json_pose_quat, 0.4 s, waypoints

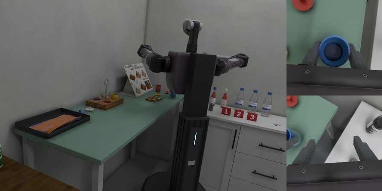R 460 -257 154, 54 -3 -84, -5 -100 0, 77. L 513 -106 64, 45 -30 -84, -56 -83 0, 53. Base. Camera -1274 655 489, 94 -25 -25, -23 -97 8
{"right": {"position": [0.460, -0.257, 0.154], "rotation": [0.007, 0.959, -0.026, 0.283], "gripper": 0.077}, "left": {"position": [0.513, -0.106, 0.064], "rotation": [0.082, 0.917, -0.283, 0.269], "gripper": 0.053}, "base": [0.000, 0.000, 0.000]}

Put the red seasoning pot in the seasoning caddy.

{"left": {"position": [0.420, -0.046, 0.071], "gripper": 0.044}}
